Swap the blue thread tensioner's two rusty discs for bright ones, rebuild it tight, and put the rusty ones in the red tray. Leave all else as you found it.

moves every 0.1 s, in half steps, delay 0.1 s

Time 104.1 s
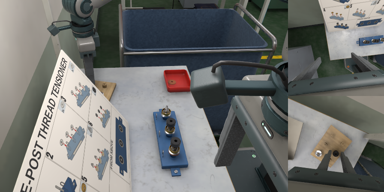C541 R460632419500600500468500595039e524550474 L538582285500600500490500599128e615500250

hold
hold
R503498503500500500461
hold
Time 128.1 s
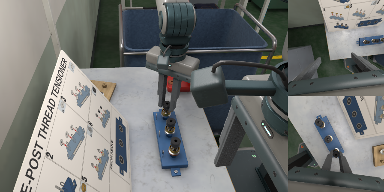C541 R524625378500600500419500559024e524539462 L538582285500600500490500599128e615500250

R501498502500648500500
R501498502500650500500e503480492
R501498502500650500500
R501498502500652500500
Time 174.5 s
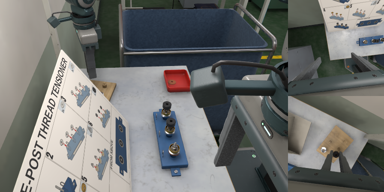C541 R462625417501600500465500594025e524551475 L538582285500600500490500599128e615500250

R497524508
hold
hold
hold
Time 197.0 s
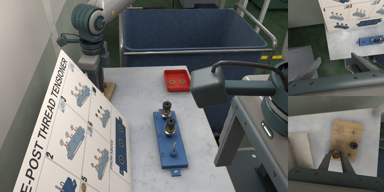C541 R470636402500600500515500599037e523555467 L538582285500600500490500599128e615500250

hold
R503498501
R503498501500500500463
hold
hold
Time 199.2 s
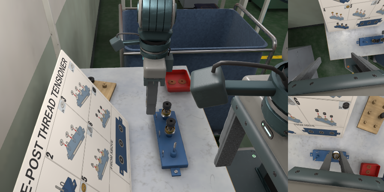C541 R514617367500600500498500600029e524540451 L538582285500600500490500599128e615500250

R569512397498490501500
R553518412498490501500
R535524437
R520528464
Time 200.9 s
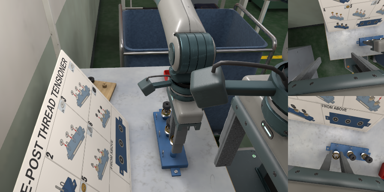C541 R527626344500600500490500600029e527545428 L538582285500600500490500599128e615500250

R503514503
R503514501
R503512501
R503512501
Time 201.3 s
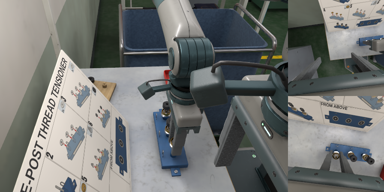C541 R527628344500600500490500600029e527547428 L538582285500600500490500599128e615500250

R503512501
R503512503
R503514503
R503514501
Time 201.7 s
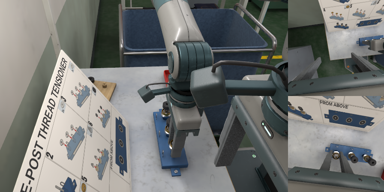C541 R527630344499600500490500600029e527548428 L538582285500600500490500599128e615500250

R503514501
R503512501
R503512503
R503512503
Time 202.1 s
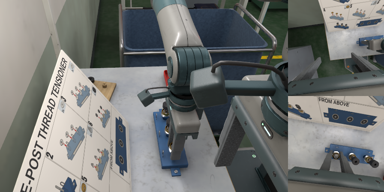C541 R527633344500600500490500600029e527549428 L538582285500600500490500599128e615500250

R503510503
hold
hold
R503498501
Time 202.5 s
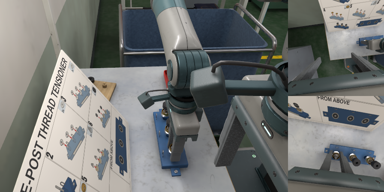C541 R527635344499600500490500600029e526550428 L538582285500600500490500599128e615500250

hold
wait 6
R503498501500500500510
hold
hold
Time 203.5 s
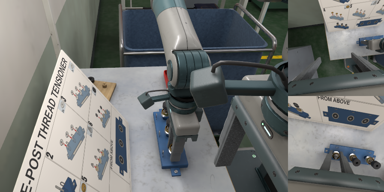C541 R527635344500600500490500599039e527550428 L538582285500600500490500599128e615500250

R501498504
hold
R501488504
R501472502
R501440502
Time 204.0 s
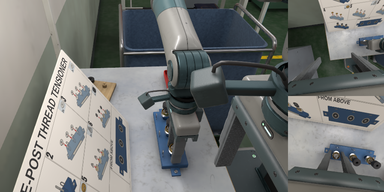C541 R527634344500600500490500600039e527550428 L538582285500600500490500599128e615500250

R501406502
R486398525499498498500
R463416560500494500500
R438444593500492500500
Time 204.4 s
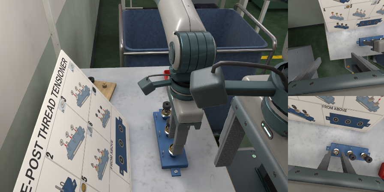C541 R527623344499600500490500599039e527543429 L538582285500600500490500599128e615500250

R421468611500492500500
R415482618499492498500
R411490617499490498500
R410494615500490500500
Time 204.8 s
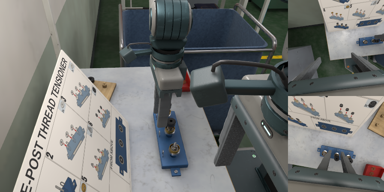C541 R516616360500600500486500599039e524540445 L538582285500600500490500599128e615500250

R406496615501490502500e497504589
R403500614503490501500
R401500613502490499500
R400504611500490500500
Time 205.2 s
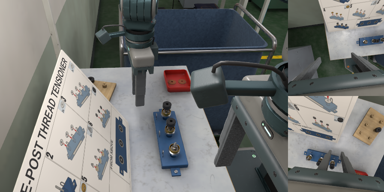C541 R501615378500600499480501598039e524541461 L538582285500600500490500599128e615500250

R399506609500492500500
R397510608501492502500
R396512606501492502500
R395518604501490502500
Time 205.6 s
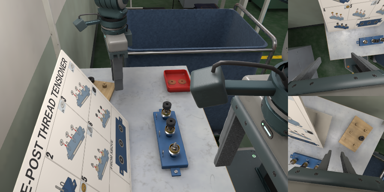C541 R485616396501600499475501597039e525544472 L538582285500600500490500599128e615500250

R395524600501490502500
R403530590501492502500
R414536577501492502500
R438540555
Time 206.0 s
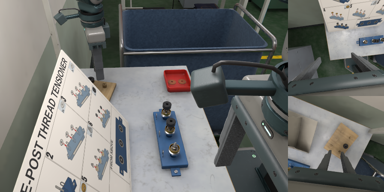C541 R468620411501600499470501595039e525548476 L538582285500600500490500599128e615500250

R464540534
R483530516
hold
R499506503
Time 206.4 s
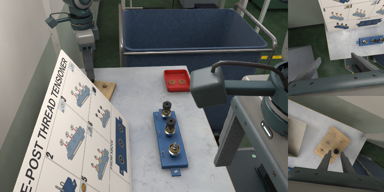C541 R460626419501600500468501595039e524552475 L538582285500600500490500599128e615500250

hold
hold
R503514503
R503528503
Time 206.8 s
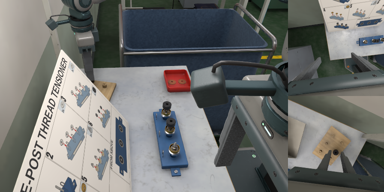C541 R460627419500600500468500595039e524553475 L538582285500600500490500599128e615500250

R506538504
R503536503
R503524503
hold
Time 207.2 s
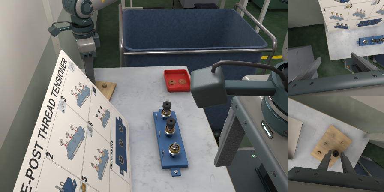C541 R460633419500600500468500595039e524556475 L538582285500600500490500599128e615500250

R503502501
hold
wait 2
R501498502500498500461
hold
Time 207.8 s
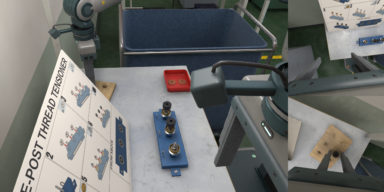C541 R460634419500600500468500595039e524557475 L538582285500600500490500599128e615500250

hold
hold
R503488503
R503472503
R512450493500496500500e500472496
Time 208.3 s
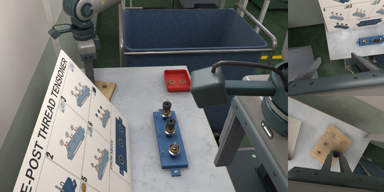C541 R460634419500600500467500594025e524556475 L538582285500600500490500599128e615500250

R528434474500490500500e501456493
R551430450500482500500e499458487
R572438426500478500500e499464481
R586450412500474500500e499472475
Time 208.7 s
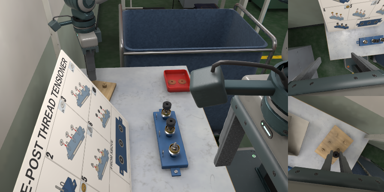C541 R463625415500600500463500593025e524550475 L538582285500600500490500599128e615500250

R593462405499474498500e497478467
R596472401499472498500e496482458
R598478401499472498500e497486454
R598482401499472498500e498484445
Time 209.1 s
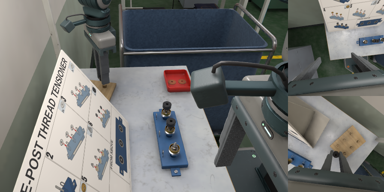C541 R477619400500600500450500586025e524546471 L538582285500600500490500599128e615500250

R600484400499472498500e496490437
R600488400499474498500
R599490398500474500500
R598494399500474500500
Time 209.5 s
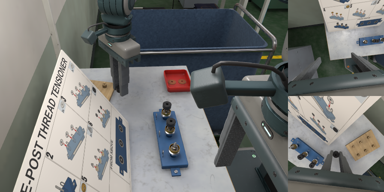C541 R492616384500600500437500578025e524543463 L538582285500600500490500599128e615500250

R598496399498472501500
R598498399497472499500
R598500401497472499500
R598504401499474498500
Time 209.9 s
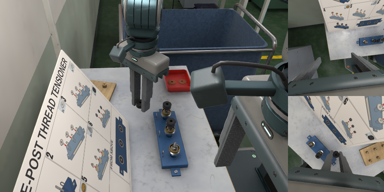C541 R507616367500600500426500568025e524543450 L538582285500600500490500599128e615500250

R593506405500474500500
R584512415500476500500
R569518430500480500500
R552522451497486499500
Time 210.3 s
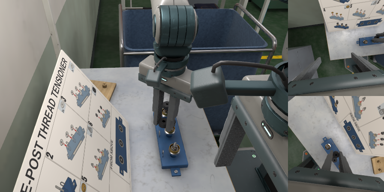C541 R521617351500600500417500556025e525543436 L538582285500600500490500599128e615500250

R530522473
R515518490498496501500e503508486
hold
hold
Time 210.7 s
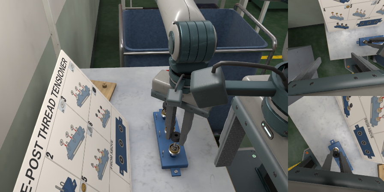C541 R527621344500600500414501551025e526546430 L538582285500600500490500599128e615500250

hold
hold
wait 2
R501502504
R501506504
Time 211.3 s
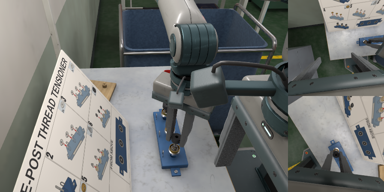C541 R527621344500600500414500551025e527545429 L538582285500600500490500599128e615500250

R501510504
R501512502
R501512502
R501510502
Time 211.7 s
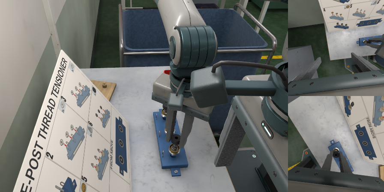C541 R527623344500600500414500551025e527546429 L538582285500600500490500599128e615500250

hold
hold
R501500504
hold
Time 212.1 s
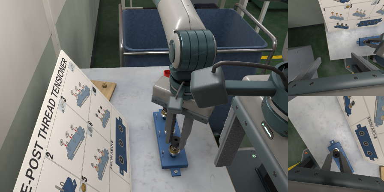C541 R527624344500600500414500551025e526547429 L538582285500600500490500599128e615500250

hold
R501500504500544500500
R501500502500590500500
R501500502500626500500
R501500502500640500500
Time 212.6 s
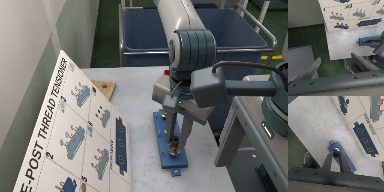C541 R527624344500600500424500565025e526547429 L538582285500600500490500599128e615500250

R501500502500644500500
R501500504500646500500e503484497
R501500504500646500500
R501500504500646500500
